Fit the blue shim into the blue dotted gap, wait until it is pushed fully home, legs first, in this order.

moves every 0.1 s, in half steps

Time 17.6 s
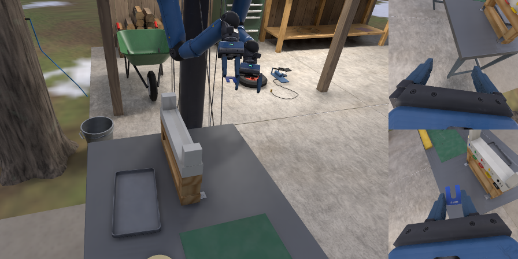C536 R540615492501567426400500498037e487622575 L570656542490563423401493507094e565612666

B499516500
B499512500
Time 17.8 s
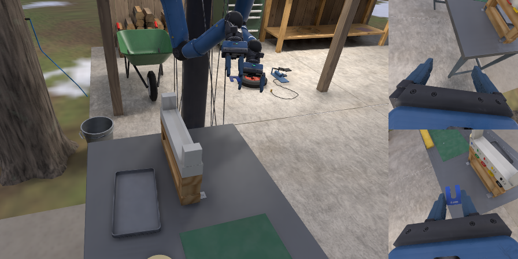C536 R543615493501567426400500498037e491622576 L574656544490563423401493507094e569612668

B499508500
B500504500
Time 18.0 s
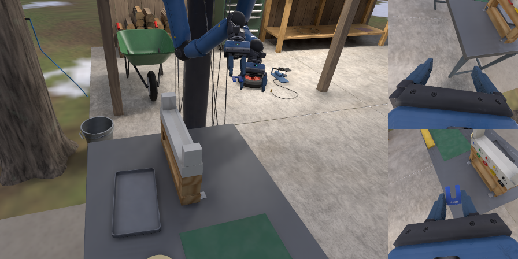C536 R545615494501567426400500498037e492622577 L576656544490563423401493507094e570612668

B501503499
B502506494
